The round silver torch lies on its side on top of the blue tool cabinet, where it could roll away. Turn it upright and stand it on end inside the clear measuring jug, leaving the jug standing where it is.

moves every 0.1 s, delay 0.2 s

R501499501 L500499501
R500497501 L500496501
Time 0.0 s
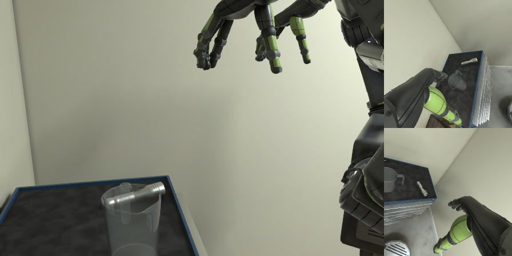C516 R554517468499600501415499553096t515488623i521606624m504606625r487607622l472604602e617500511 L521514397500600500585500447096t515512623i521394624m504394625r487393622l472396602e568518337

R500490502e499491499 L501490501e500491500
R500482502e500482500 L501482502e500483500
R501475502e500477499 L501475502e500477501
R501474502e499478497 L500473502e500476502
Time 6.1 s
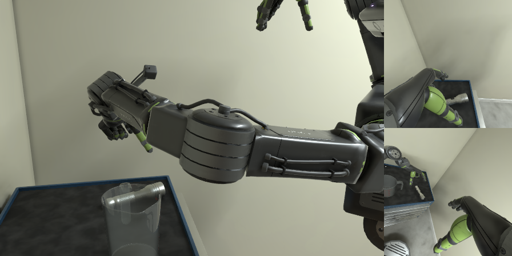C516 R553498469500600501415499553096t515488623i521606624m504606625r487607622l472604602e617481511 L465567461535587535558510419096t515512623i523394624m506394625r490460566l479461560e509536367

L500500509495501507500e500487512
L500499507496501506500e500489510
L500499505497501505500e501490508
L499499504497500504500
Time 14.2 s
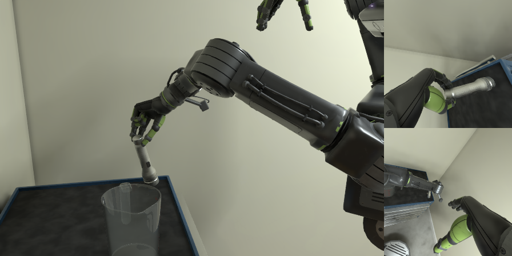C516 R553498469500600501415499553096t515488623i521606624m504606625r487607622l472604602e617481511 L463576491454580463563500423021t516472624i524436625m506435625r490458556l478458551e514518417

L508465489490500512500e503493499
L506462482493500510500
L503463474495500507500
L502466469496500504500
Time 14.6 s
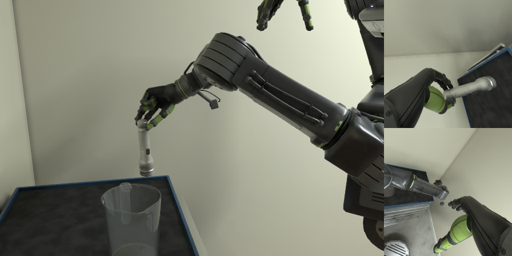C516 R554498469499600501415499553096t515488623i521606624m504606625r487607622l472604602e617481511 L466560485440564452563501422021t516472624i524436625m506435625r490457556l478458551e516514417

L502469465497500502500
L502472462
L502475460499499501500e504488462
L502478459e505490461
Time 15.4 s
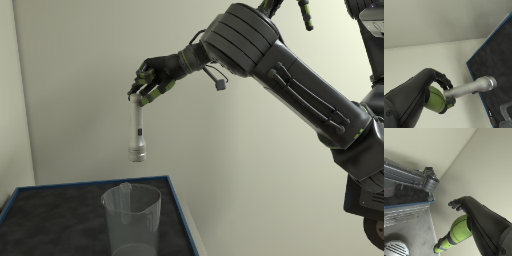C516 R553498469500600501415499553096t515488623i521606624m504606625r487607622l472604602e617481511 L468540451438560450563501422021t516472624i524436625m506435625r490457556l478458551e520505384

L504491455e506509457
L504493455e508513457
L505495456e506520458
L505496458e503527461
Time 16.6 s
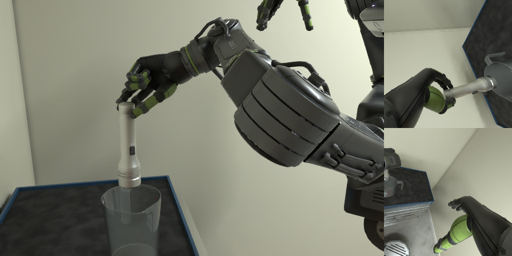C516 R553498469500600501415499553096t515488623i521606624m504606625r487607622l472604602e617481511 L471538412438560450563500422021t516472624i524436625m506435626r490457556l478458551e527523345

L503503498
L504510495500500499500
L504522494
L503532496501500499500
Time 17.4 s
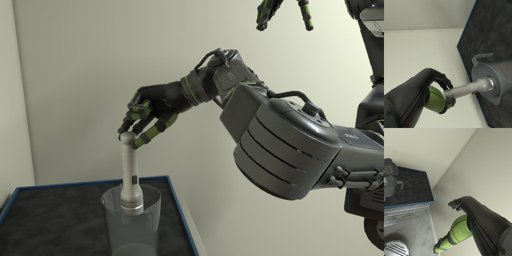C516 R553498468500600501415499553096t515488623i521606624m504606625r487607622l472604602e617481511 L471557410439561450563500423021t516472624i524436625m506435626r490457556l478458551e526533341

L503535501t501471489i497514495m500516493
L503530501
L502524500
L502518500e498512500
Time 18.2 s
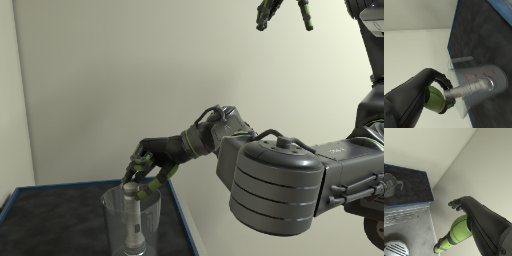C516 R553498469500600501415499553096t515488623i521606624m504606625r487607622l472604602e617481511 L472579410439561450563500423022t515472624i523437625m506435625r490457556l478458551e524542341

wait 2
L501499500
L501500500
L502501500
L502502501
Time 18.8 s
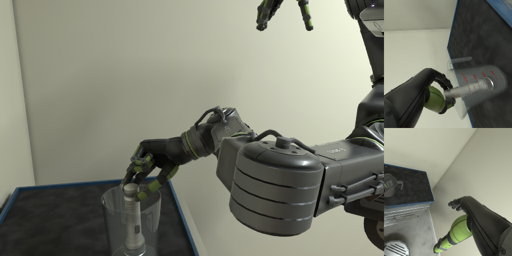C516 R553498469500600501415499553096t515488623i521606624m504606625r487607622l472604602e617481511 L472579410439561450563500423022t515472624i523437625m506435625r490457556l478458551e524542341

L502502501
L502502500
L502498500
hold
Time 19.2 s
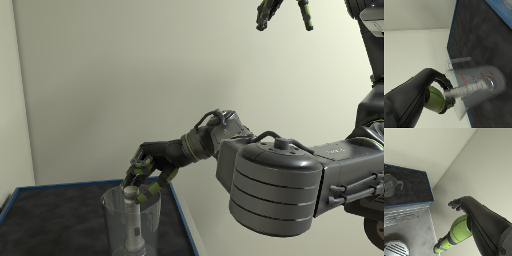C516 R553498469500600501415499553096t515488623i521606624m504606625r487607622l472604602e617481511 L472580410439561450563500423021t515472624i523437625m506435625r490457556l478458551e524542341

hold
hold
hold
hold
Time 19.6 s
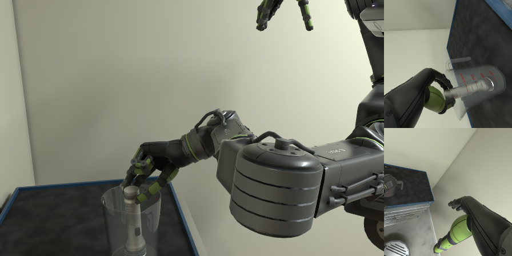C516 R553498469500600501415499553096t515488623i521606624m504606625r487607622l472604602e617481511 L472580410439561450563500423021t515472624i523437625m506435625r490457556l478458551e524542341

Lt502482495i499508498m499510496
Lt500497499i500501499m500502499
Lt500502500i500498500m500498500
Lt500503500i500496500m500496500
Lt500507500i500492500m500492500r500501501l500501501
Lt500517499i500483500m500484499r500501502l500501504
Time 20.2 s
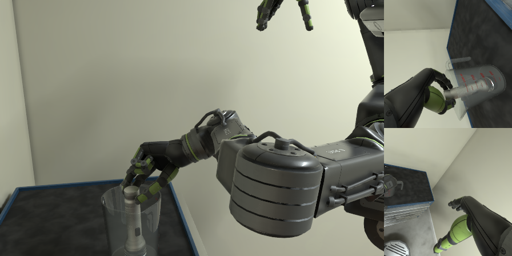C516 R553498469500600501415499553096t515488623i521606624m504606625r487607622l472604602e617481511 L472580410439561450563500423026t515475624i523435625m506433626r490457556l478458551e524542341

Lt500513500m500487500r500502506l500501503
Lt500507500m500493500r500501504l501501505
Li500498500r500503504
Lr500502503l501501504
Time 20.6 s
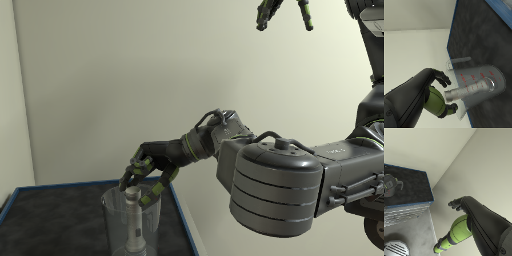C516 R553498469500600501415499553096t515488623i521606624m504606625r487607622l472604602e617481511 L472580410439561450563500423056t515489624i523419625m506418625r490459560l478460554e524542341

L501498500t500499500r500501503
L501494500
L502488500r500499501l500500501
L502480500r500499501
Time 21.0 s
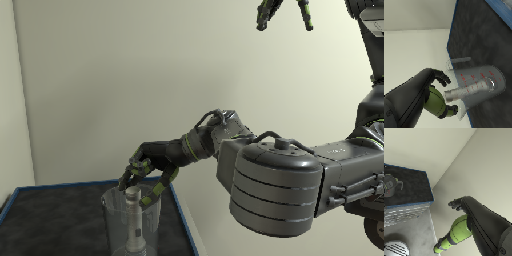C516 R553498469500600501415499553096t515488623i521606624m504606625r487607622l472604602e617481511 L472580410439561450563500423056t515489624i523418625m506418625r490461564l479461559e524542340

L503472499r500499501
L504465497r500500501
L507461493
L511461487
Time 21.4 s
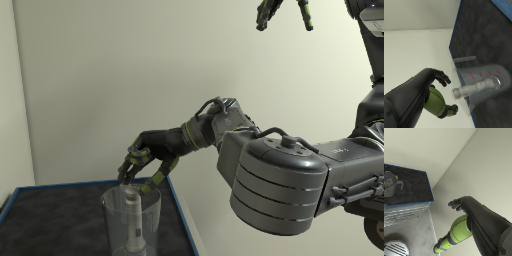C516 R553498469500600501415499553096t515488623i521606624m504606625r487607622l472604602e617481511 L472571409439561450563500423056t515489624i523418625m506418625r490460565l479461560e525540340

L515465481
L519472476
L520480476
L516489481
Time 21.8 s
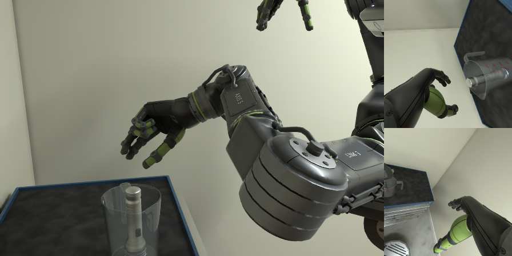C516 R553498469500600501415499553096t515488623i521606624m504606625r487607622l472604602e617481511 L477556403439561450563500422056t515489624i523418625m506418625r490460566l479461560e530542335

L510494489
L504497496
hold
L501499501
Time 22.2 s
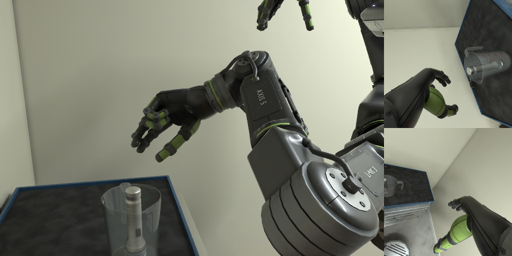C516 R554498468500600501415499553096t515488623i521606624m504606625r487607622l472604602e617481511 L483551396438561451563500422056t515489624i523418625m506418625r490460566l479461560e533546331

hold
hold
hold
hold
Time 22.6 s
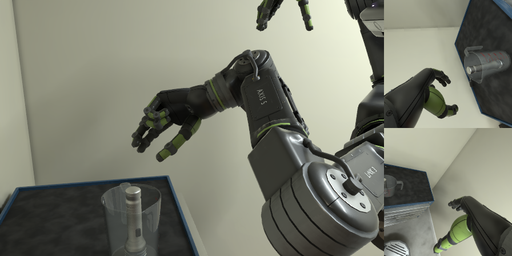C516 R553498469500600501415499553096t515488623i521606624m504606625r487607622l472604602e617481511 L482551396439561450563500422056t515489624i523418625m506418625r490460566l479461560e533546332

hold
hold
hold
hold
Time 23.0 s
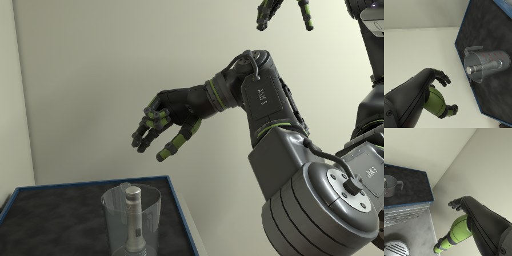C516 R553498469500600501415499553096t515488623i521606624m504606625r487607622l472604602e617481511 L482551396439561450563500422056t515489624i523418625m506418625r490460566l479461560e533546332

hold
hold
hold
hold
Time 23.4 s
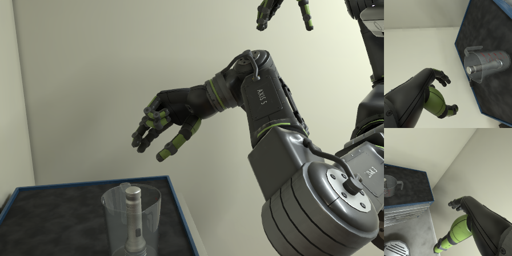C516 R553498469500600501415499553096t515488623i521606624m504606625r487607622l472604602e617481511 L482551396439561450563500422056t515489624i523418625m506418625r490460566l479461560e533546332

done
